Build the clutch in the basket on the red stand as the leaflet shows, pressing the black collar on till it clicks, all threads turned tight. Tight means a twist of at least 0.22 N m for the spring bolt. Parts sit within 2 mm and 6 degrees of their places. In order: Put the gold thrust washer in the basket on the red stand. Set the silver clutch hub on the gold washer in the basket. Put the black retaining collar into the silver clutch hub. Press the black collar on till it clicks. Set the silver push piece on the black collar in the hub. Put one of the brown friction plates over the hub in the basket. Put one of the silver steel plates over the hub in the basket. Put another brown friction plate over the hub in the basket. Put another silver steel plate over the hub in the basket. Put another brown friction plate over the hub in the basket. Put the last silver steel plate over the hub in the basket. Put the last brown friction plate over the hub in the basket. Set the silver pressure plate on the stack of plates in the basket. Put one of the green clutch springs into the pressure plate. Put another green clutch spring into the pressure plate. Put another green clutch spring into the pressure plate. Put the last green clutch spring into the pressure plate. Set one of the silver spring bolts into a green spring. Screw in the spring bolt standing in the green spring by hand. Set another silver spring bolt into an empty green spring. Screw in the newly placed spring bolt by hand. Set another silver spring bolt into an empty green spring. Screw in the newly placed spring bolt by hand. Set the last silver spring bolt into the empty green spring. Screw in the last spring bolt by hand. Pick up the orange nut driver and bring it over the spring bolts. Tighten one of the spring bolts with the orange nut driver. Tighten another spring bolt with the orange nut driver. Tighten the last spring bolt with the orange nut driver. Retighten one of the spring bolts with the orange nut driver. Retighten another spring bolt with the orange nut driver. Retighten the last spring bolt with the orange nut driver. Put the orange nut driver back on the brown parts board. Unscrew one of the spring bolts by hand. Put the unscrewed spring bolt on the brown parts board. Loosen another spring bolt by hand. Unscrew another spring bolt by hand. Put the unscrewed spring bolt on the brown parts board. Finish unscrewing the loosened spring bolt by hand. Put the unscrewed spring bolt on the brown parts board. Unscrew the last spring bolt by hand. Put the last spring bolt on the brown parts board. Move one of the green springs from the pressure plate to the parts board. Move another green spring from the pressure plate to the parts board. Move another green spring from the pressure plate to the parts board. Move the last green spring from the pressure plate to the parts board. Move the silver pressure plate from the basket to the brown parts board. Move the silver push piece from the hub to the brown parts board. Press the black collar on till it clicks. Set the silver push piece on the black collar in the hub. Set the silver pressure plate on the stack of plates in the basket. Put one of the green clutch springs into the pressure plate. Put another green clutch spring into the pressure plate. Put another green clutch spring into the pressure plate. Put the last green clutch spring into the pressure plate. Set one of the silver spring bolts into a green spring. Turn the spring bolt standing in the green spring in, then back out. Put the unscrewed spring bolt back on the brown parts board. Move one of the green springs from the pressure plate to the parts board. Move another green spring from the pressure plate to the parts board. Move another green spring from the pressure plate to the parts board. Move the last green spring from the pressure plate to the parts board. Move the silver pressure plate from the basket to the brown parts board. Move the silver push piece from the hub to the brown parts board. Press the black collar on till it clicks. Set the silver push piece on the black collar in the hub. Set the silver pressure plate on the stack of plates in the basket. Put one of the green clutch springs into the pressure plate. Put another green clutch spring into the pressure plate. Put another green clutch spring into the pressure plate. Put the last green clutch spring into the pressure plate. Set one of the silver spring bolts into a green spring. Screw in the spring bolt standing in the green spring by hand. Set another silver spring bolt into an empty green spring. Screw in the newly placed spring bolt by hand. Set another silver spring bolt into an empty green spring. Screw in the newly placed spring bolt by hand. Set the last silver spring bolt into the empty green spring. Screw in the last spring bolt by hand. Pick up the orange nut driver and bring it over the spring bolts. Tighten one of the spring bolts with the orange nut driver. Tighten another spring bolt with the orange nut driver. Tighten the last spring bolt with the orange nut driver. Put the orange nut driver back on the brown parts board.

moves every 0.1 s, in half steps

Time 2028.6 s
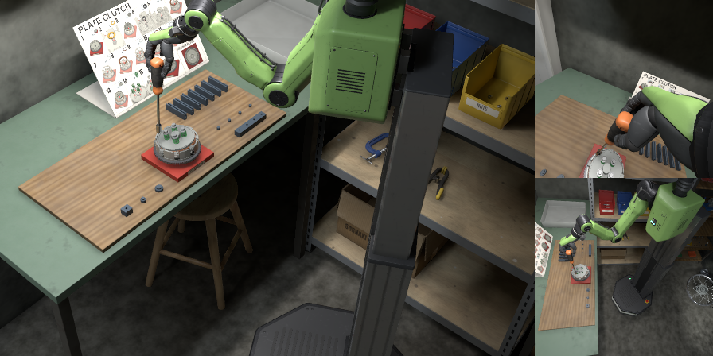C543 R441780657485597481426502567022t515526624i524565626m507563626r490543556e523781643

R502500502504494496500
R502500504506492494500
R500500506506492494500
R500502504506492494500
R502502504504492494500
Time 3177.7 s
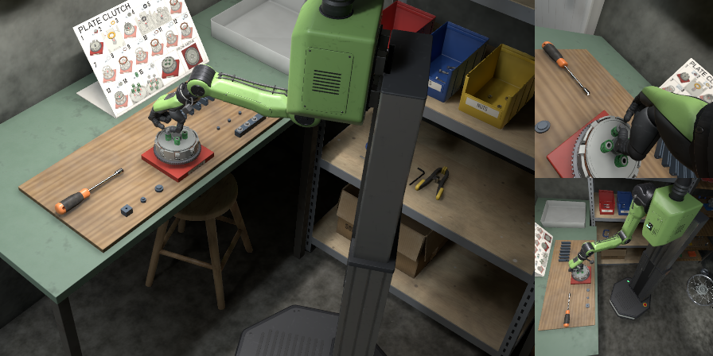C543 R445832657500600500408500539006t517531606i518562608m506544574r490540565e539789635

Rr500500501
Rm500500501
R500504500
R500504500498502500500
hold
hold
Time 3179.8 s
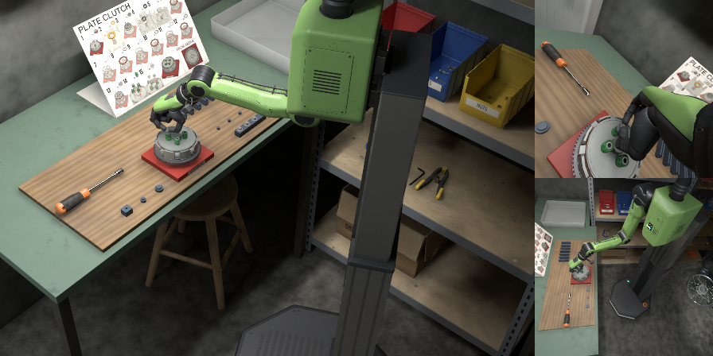C543 R445832657500600500408500540000t518534606i519555608m506544568r490540559e539789635

hold
hold
Rm500501497r500501498
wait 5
Ri501498498m500500501r500500501
Rt500498500i500504500m500500502r500499502
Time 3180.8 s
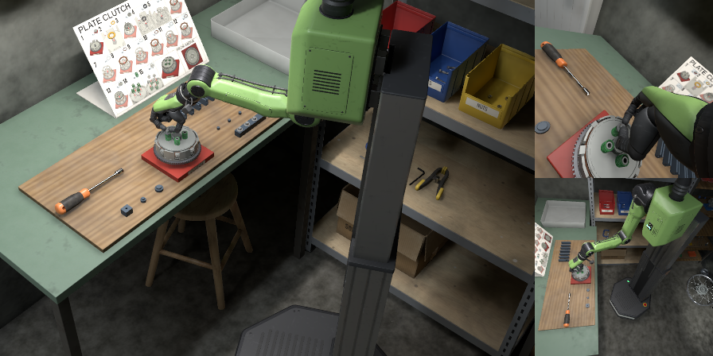C543 R445832657500600500408500540001t518534606i519556608m506545563r490542556e539789635

Ri500505500m500500503r500499503
Rt501497500m500500503
Rt502499500i499502500r500500502
R500500500m500500502
Ri499499500r500500502
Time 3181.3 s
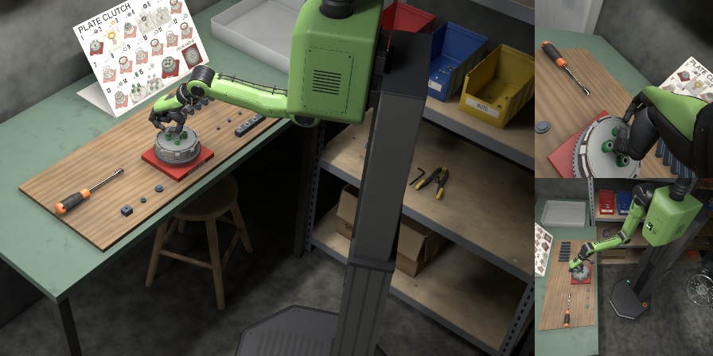C543 R445832657500600500408500540005t519532606i519560608m506545567r490541560e539789635

Rt501503499i500496499m500500502
Rt500506498i501492498
Rt500508498i501490498
Rt498507498i501492498
Rr500500501
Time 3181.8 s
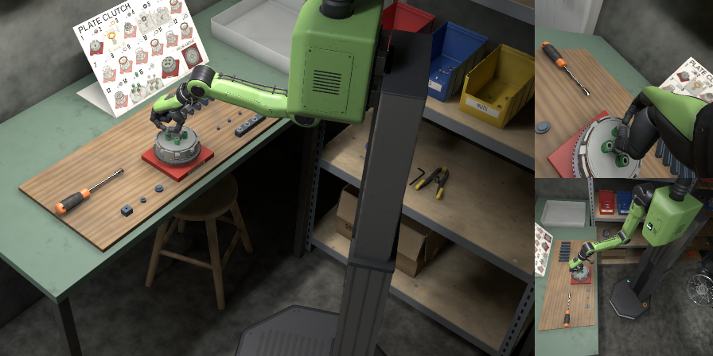C543 R445832657500600500408500540001t519534607i519556608m506544569r490541561e539789634

Rt498507497i502493496m500500501
Rt498507497
Rt497508497
Ri502492496
Rt498509496
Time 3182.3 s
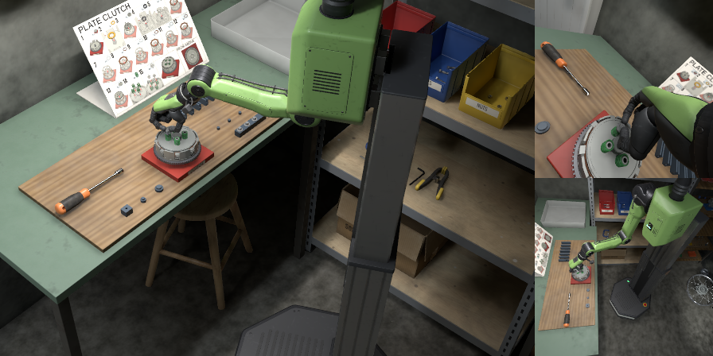C543 R445832657500600500408500540000t515535607i522555608m506544570r490541562e539789635

hold
Ri499492496
Rt496501499i502499499
Rt495499499i504501499
Ri504503500
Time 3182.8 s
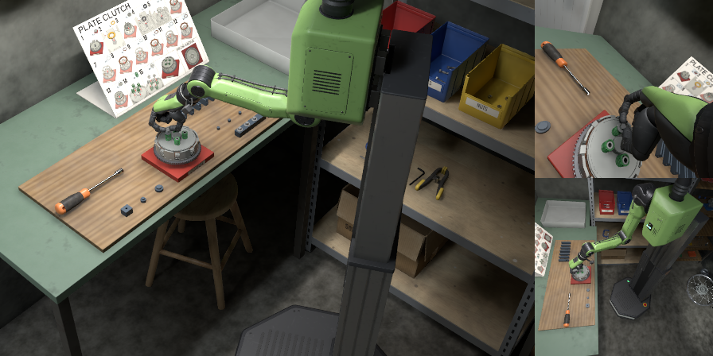C543 R445832657500600500408500540000t510536606i526555607m506544570r490541562e539789634

Rt500497500i501504500
Rt505497500i496504500
Rt509497500i492504500
Rt509498500i492502500
Rt505501500i495499500
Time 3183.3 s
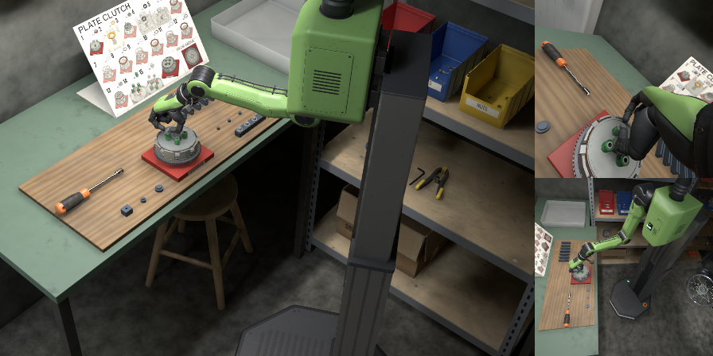C543 R445832657500600500408500540005t519532606i519560608m506544570r490541562e539789634

Rt502504499i499494499
Rt500508498i501490497
Rt499507498i502491497
Rt498507498
hold
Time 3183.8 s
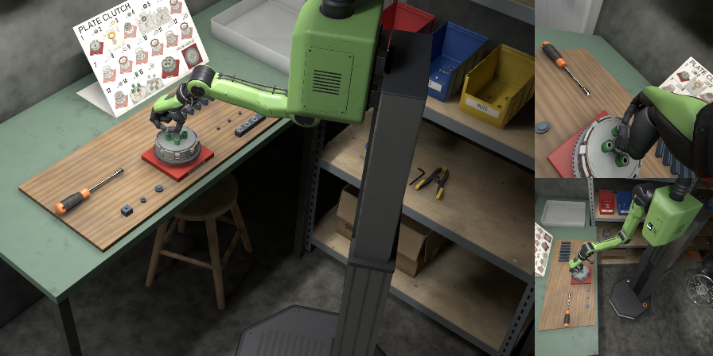C543 R445832657500600500408500540000t518535607i519556608m506544570r490541562e539789635

Rt498507497i501492496
Rt498507497
Rt498508497i502492496
Rt498508496
Rt498509496i502492496
Ri500492496
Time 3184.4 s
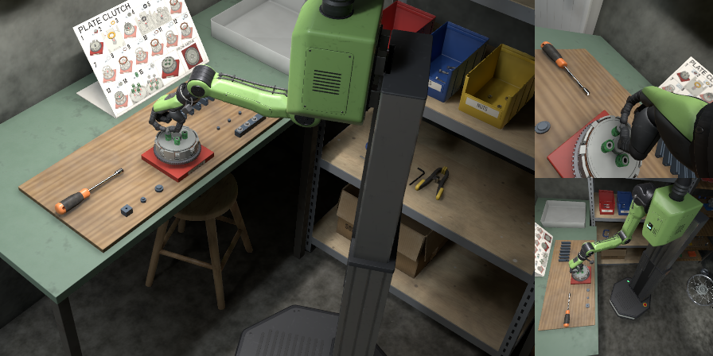C543 R445832657500600500408500540000t514536607i524555608m506544570r490541562e539789635

Rt496502499i502498499
Rt495499500i503501500
Rt495498500i504503500
Rt498498500i502504500
Rt503498500i497504500
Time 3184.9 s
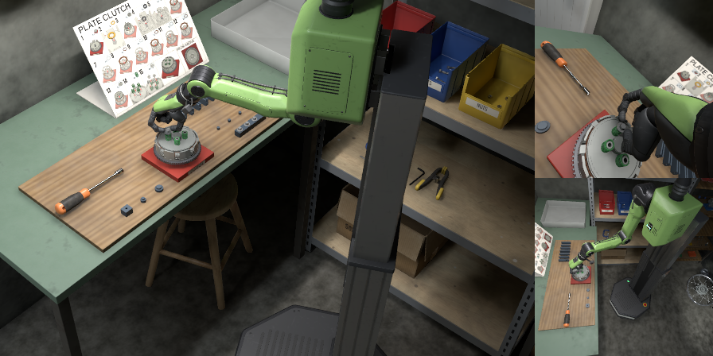C543 R445832657500600500408500540001t509534607i527557608m506544570r490541562e539789635

Rt508497499i493504500
Rt510497499i492503500
Rt507499500i494500500
Rt503503500i498496499
Rt500507499i500491498
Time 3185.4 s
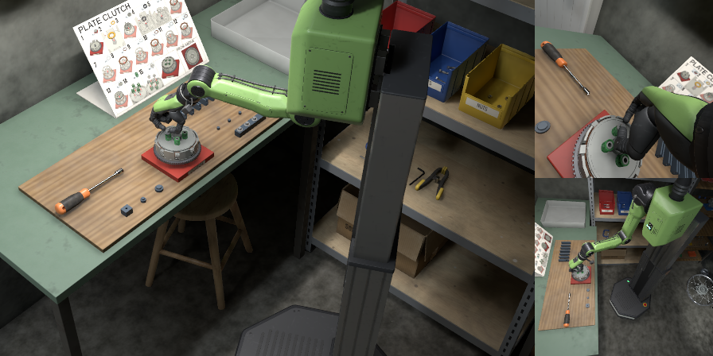C543 R445832657500600500408500540002t520533606i519558608m506544570r490541562e539789634

Rt500509497i501490497
Rt498507498
hold
Ri502493496
Rt498507496i502492496
Rt498508496i503492496
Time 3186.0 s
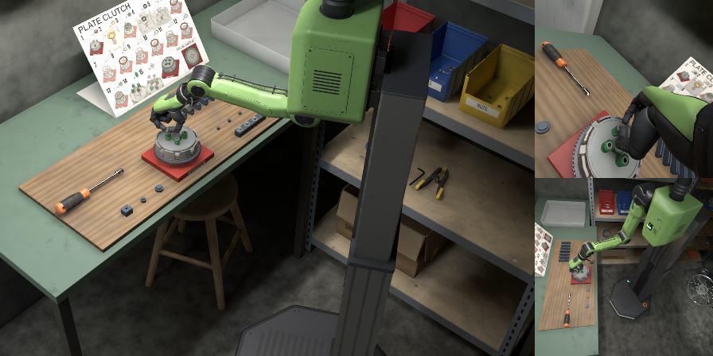C543 R445832657500600500408500540000t518535607i519556608m506544570r490541562e539789635

Rt497508496
hold
Rt498509497i499492496
Ri499492496
Rt496500500i503499500
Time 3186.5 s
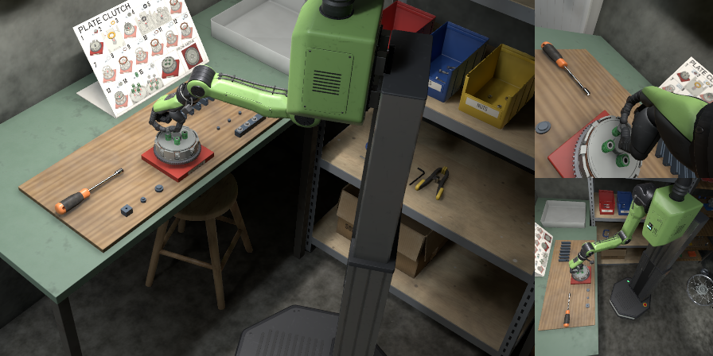C543 R445832656500600500408500540000t513536607i523554609m506544570r490541562e539789634

Rt495499499i504502499
Rt496498499
Rt501497500i500504500
Rt506497500i495504500
Rt510497500i492504500
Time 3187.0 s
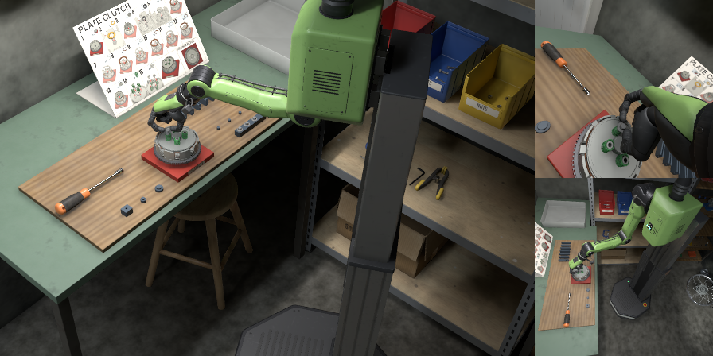C543 R445832657500600500408500540002t512534606i525558608m506544570r490541562e539789635

Rt509499500i493502500
Rt505501499i496498499
Rt501505498i499493498
Rt500508498i501490498
Rt498507498i501491498
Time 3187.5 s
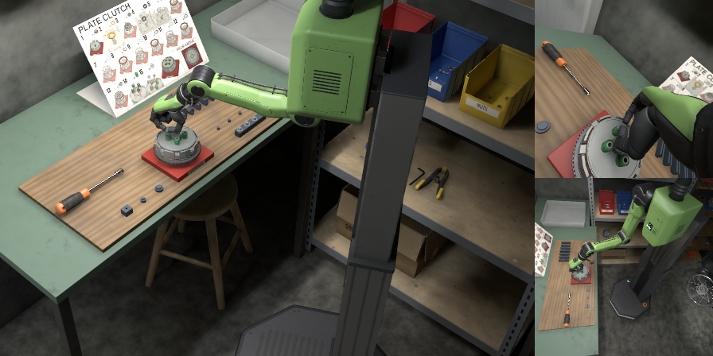C543 R445832657500600500408500540001t520534606i519556607m506544570r490541562e539789634

hold
Rt498507497i502493496
Rt498507497
Rt497508497i502492496
Ri502492496
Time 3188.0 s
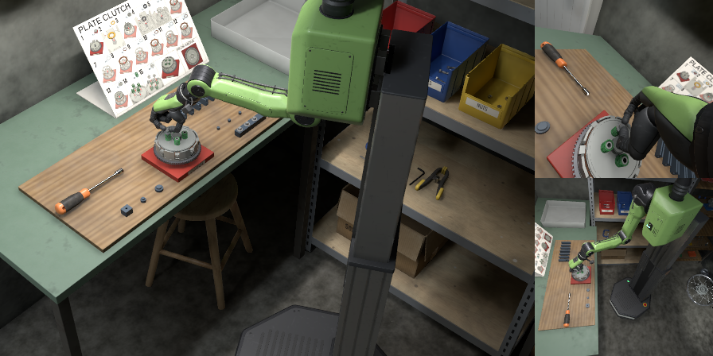C543 R445832657500600500408500540000t516535607i520555608m506544570r490541562e539789635

Rt498509496
Ri501492496
Rt499509496
Rt497501499i502498499
Rt495499499i503501499
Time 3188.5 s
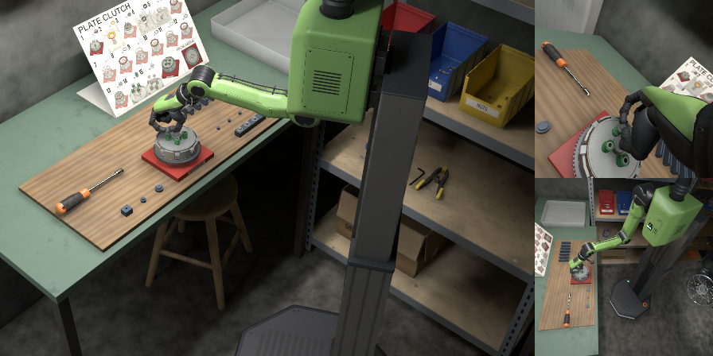C543 R445832656500600500408500540000t512536606i525554608m506544570r490541562e539789634

Ri504503500
Rt499498500i501504500
Rt504497500i497504500
Rt508497500i492504500
Rt509498500i492503500
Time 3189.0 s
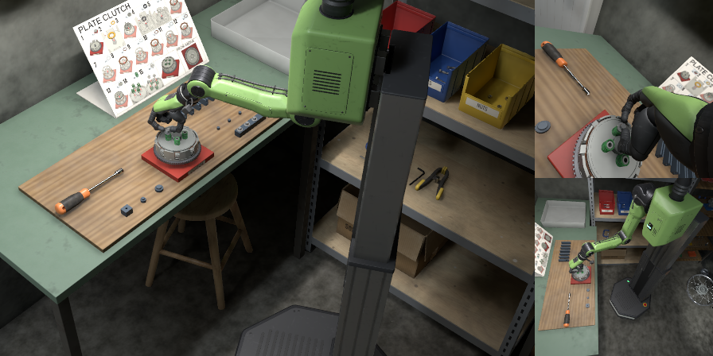C543 R445832657500600500408500540004t515533606i522560608m506544570r490541562e539789634

Rt506500500i495500500
Rt503503499i499495499
Rt501507498i501491498
Rt500508498i501490497
Rt498507498
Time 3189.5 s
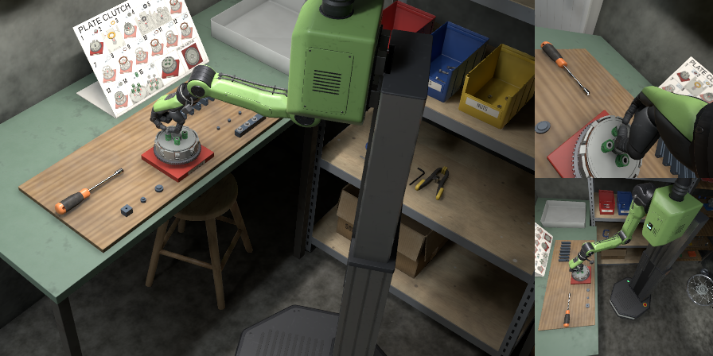C543 R445832657500600500408500540001t519534606i519556608m506544570r490541562e539789635

hold
Rt498507497i502493496
Rt497507497i502492496
Rt497508497i503492496
hold
Rt498509496i501492496
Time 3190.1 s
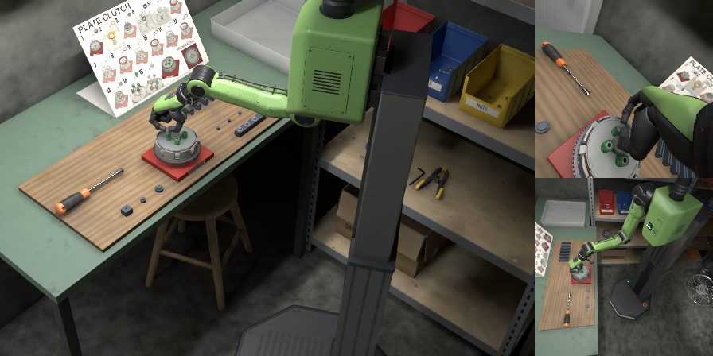C543 R445832657500600500408500540000t515535607i522555608m506544570r490541562e539789635

Ri500492496
R500502500i499492496
Rt496500500i503500500
Rt495498500i503503500
Ri502504500
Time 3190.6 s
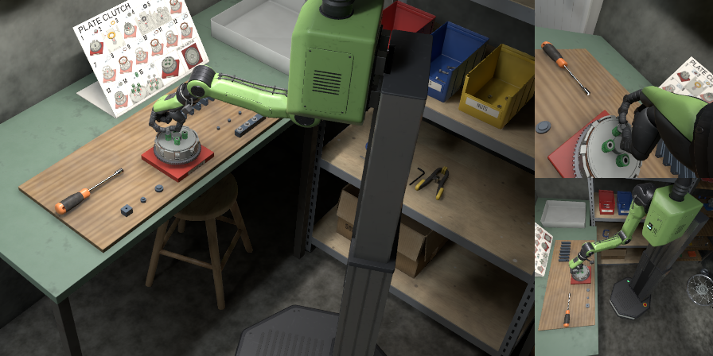C543 R445832657500600500408500540000t510536607i526554608m506544570r490541562e539789634

Rt502497500i499505500
Rt507497499i494504500
Rt510498499i491503500
Ri493501500
Rt504502500i497497499
